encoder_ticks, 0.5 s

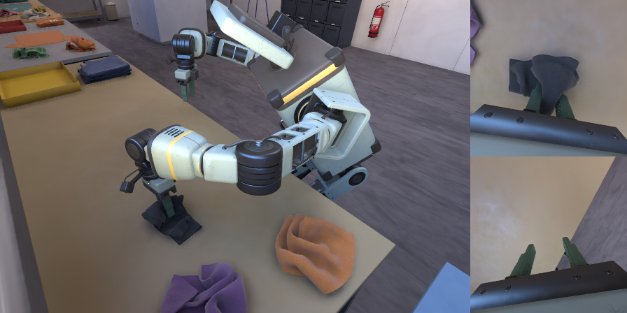R joints 134 45 -79 112 103 -103 -84, 470 -200 134, 1 0 -100, -45 -89 -1, 54. L joints 139 44 -109 87 -83 95 73, 562 331 31, -13 21 -97, 52 -82 -25, 24. Torso joints 280. Base. Camera 461 872 626, -14 -78 -61, -98 17 0
3578,2563,1148,3328,3216,872,1096,54,3635,2548,805,3037,1100,3133,2878,24,280,0,0,2048

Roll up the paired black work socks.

3578,2563,1149,3328,3216,872,1097,54,3628,2684,871,3125,1125,3007,2844,17,280,0,0,2048
